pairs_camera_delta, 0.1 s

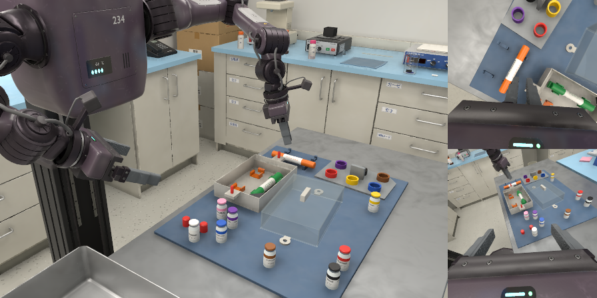R -163 27 755, 63 22 74, 62 43 -65, 110. L 184 -29 1163, 28 89 36, -19 42 -89, 14. Base. Camera 1420, 0 -90 -43

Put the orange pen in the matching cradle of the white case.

R: position x=+0 y=+0 z=+1 rotation rx=-0.1 ry=+0.0 rz=-0.1 | L: position x=+4 y=-2 z=+3 rotation rx=+0.0 ry=+2.2 rz=+1.1 grip=+5 | base forward=+0 left=+0 turn_left=+0.0
